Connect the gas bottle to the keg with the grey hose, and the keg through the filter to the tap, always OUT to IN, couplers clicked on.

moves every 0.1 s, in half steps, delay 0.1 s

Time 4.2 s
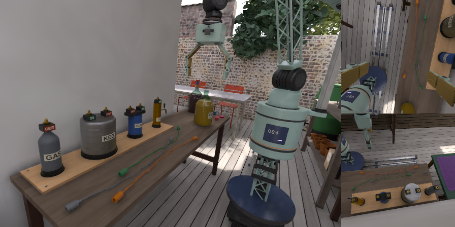C516 R545512470500600500414500552176e633357506

hold
B503500500
B512500500
B524500500
B536500501
B546499501
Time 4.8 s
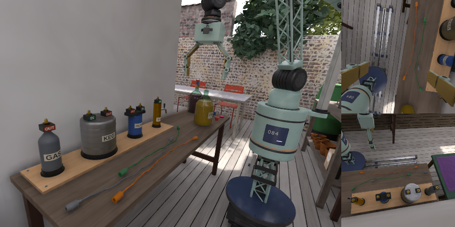C516 R542512464500600500414500552176e630357502

B554499501
B560500500
B562500500
B562499501
B559499501
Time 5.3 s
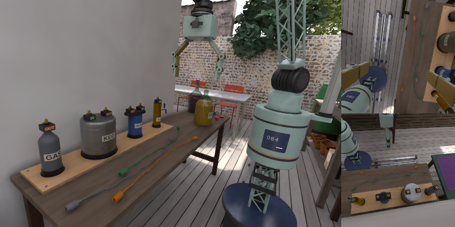C516 R526512438500600500414500552176e615357478

B554499501
B547500500
B538500500
B527499500
B515500500
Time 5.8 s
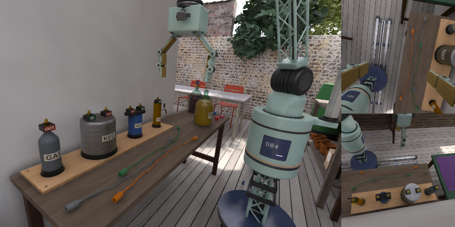C516 R513512416500600501414500551176e601357454

hold
hold
hold
hold
hold
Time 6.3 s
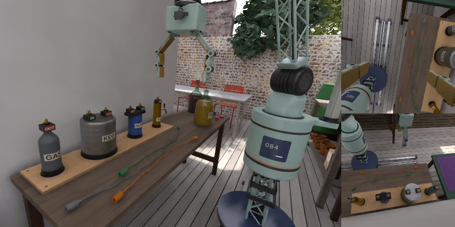C516 R512512414500600500414500551176e599357451

hold
hold
R492500494500490504460
R480502486502480508460
R468504475504466514460
R455508469506456520460
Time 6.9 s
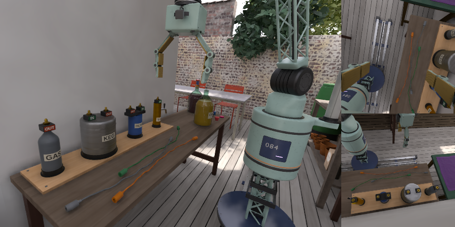C516 R510512413497600501411498545165e599357450

R449512467506452522460
R445516465506450520460
R443520467508450520460
R443522467508450520460
R443528465508450520460
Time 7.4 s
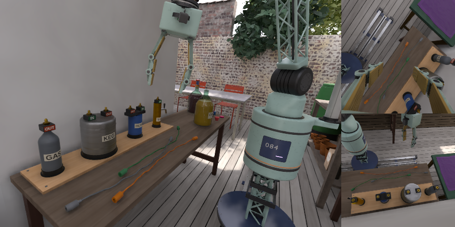C516 R496516404481598503402481503093e595360444

R439532467508450518467
R439536467510450518500
R439540469510448518500
R439546469510448518500
R437548471510450518500
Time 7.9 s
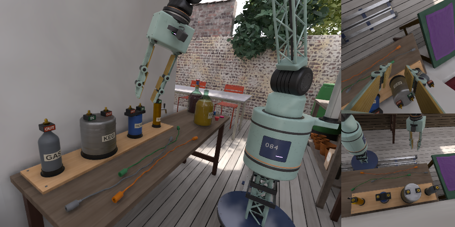C516 R481525396468595500415471457045e586366437

R437552469510450516500
R439554469510448516500
R440558473510448516500
R440560475510448516500
R438562475510450516500
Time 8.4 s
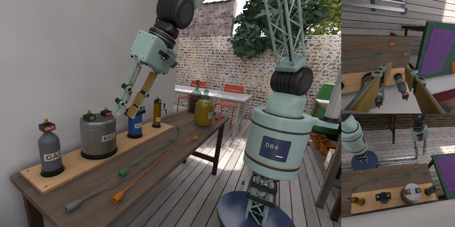C516 R465539388458591492448469420045e572376431

R440564475510450516500
R442568475510448516500
R444568477508448516500
R446564481506450516500
R448564483506452514500
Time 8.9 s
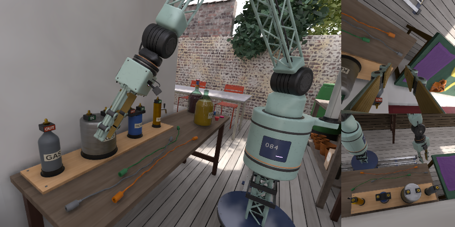C516 R451557381454587481494476403045e554390427

R450566483506452516500
R452570481506450518500
R454572483506448518500
R460572483504448518500
R466576487502450518500
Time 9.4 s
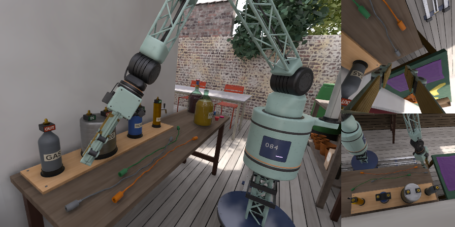C516 R439576375454583467540486409045e537407427

R470574489502450520500
R476570490502452520500
R482562492500458518500
R488552492498472512500
R492544496498484506500
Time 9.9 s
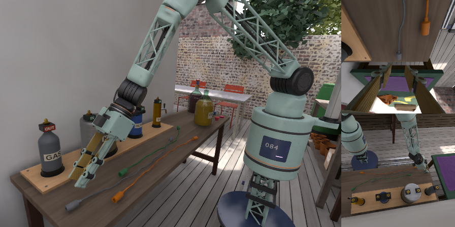C516 R432595372460578452576498435045e522427431

R496526498
hold
R502500500
hold
R500502500
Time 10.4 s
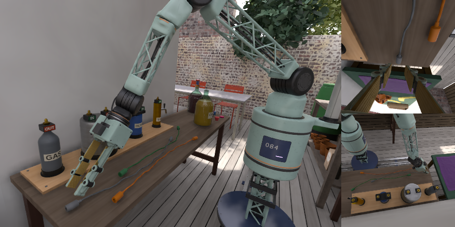C516 R431601371462576448580500441045e518433432

R496512496
R492528490
R490544486502500500500
R488552486502500500500
R490546490
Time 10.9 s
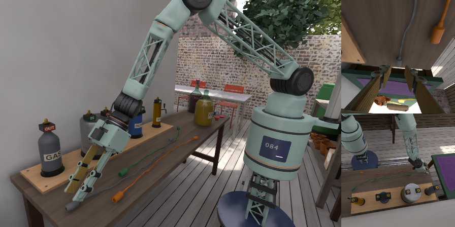C516 R430606370462577448580500441045e516438431

R494534496500500500500
R500516498
R500506500
hold
hold
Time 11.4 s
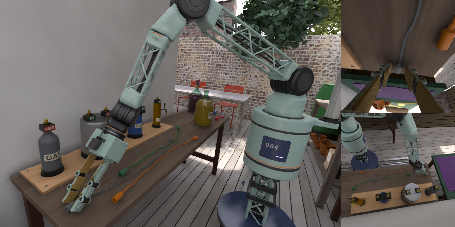C516 R428614368462577449581500441045e513445429

R500500500500500500490
R500500500500500500490
R500500500500500500490
R500500500500500500460
hold
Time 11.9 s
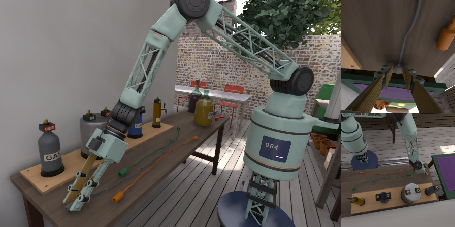C516 R428614368462577449581500441032e513445429

hold
hold
hold
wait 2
R498478500498502500500
R498458500496506500500
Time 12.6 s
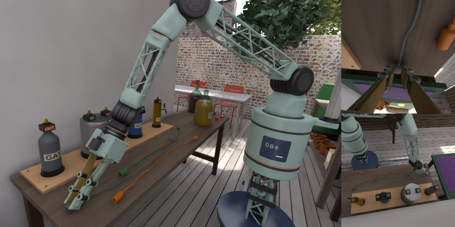C516 R428614368462577449581500441022e513445429

R498446502490520494500
R498450504482536488500
R496452504478542486500
R494450506476544486500
R492454506476544486500
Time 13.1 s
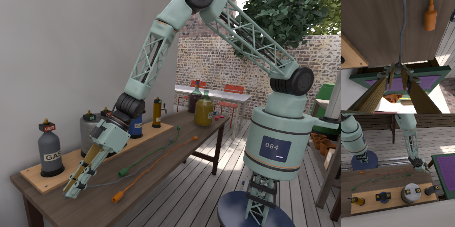C516 R428601369455573449565487425022e518435430

R492452508476542486500
R490454508476542488500
R490452510476544488500
R488454510476544490500
R488456512476544490500
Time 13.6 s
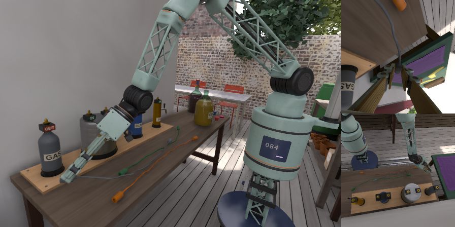C516 R426589371444568453528461412022e523426429

R488456512476544490500
R486456514474544492500
R484456514474544492500
R484458516474544494500
R484460514474542494500
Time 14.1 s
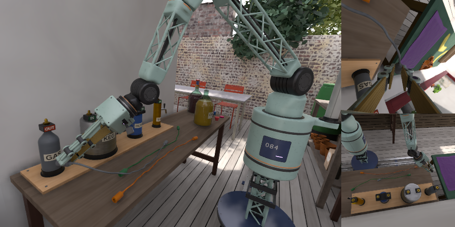C516 R422577375433563461489440421022e529418427

R482460516472544496500
R482462516472544496500
R482462518472544498500
R482464518472542498500
R480464518472542498500
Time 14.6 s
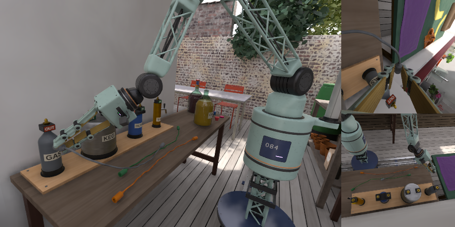C516 R418566379423558473460423450022e534413424

R480466518472544498500
R480470518470544501500
R480472520470542503500
R478472520470542503500
R478474518470542503500
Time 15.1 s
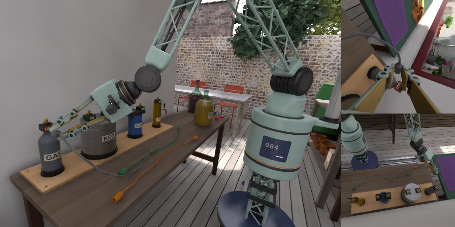C516 R412558385416554488447416492022e538411420

R478476518470542503500
R478478520470542505500
R478478520468540505500
R478482518468540505500
R476484518468540505500
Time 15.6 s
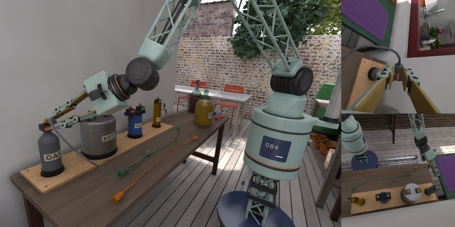C516 R407551390414551505454419536022e539411416

R478486518468540507500
R478488518468540507500
R478488518468540507500
R478488518468538507500
R478492518468538509500
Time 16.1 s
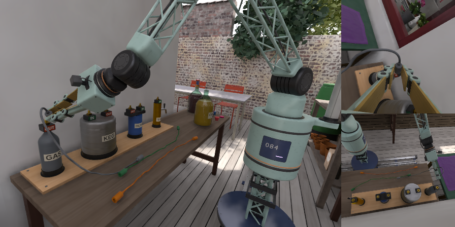C516 R401548395417551520477434572022e538414413

R478494518466538509500
R480496516466538509500
R480496516466538507500
R478500516466536507500
R478502516466536509500
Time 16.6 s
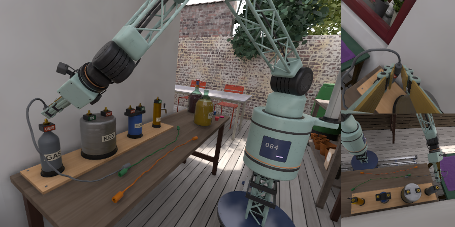C516 R395546400423555533510460591022e536418412

R480502516466536511500
R480504514468536509500
R480504512470532507500
R482506512472528506500
R482508512480518506500
